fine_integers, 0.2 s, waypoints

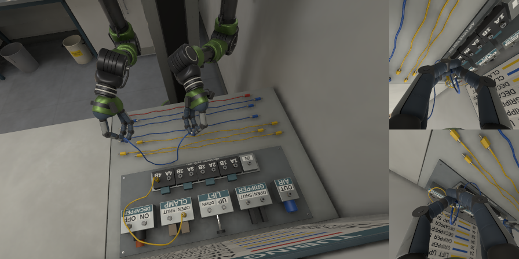R 495 -241 165, 52 8 -85, -62 73 -30, 0, tips 0 -4 141, 12 -6 142, -12 13 147. L 505 4 142, 49 -16 -86, 77 55 33, 0, tips 0 5 142, 12 4 141, -12 -12 146. Base. Camera 813 -20 707, -48 4 -87, 17 98 -5
49517,-24121,16473,-9867,24060,-1674,0,0,-422,14112,1152,-627,14180,-1151,1262,14683,50482,424,14239,12793,22689,1362,0,0,456,14169,1152,385,14139,-1151,-1184,14649,0,0,0

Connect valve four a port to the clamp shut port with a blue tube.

55243,-24317,16455,-7324,22864,-913,0,0,2319,12125,1152,-2410,12933,-1151,-1887,12936,56913,-6821,14073,10617,21552,-411,0,0,-2426,12092,1151,2037,13019,-1151,1923,12849,12,-1,-1
